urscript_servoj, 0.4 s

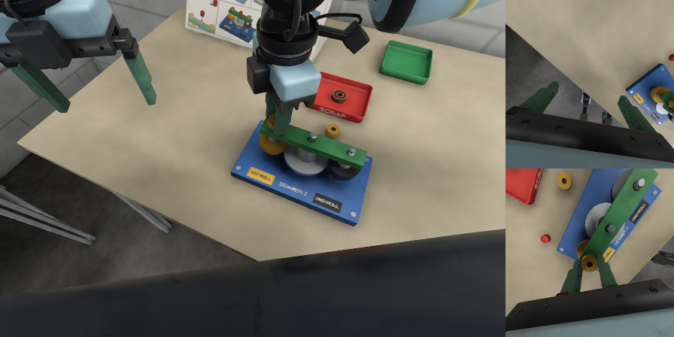R joints 142 26 -102 108 -72 82 157, 456 -81 121, -1 0 -100, -98 -20 1, 28. L joints 139 39 -89 108 -73 98 -110, 468 165 185, 0 0 -100, 0 -100 0, 110. Torso joints 346. Camera 200 -8 410, 50 -6 -86, -13 -99 0
servoj([2.4836, 0.4578, -1.7862, 1.8791, -1.2648, 1.4357, 2.7349]) # right
rq_move(190) # right
servoj([2.4288, 0.6854, -1.5447, 1.8817, -1.2704, 1.7069, -1.9208]) # left
rq_move(0) # left
set_torso([0.346])

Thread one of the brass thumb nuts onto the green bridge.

rq_move(214) # right
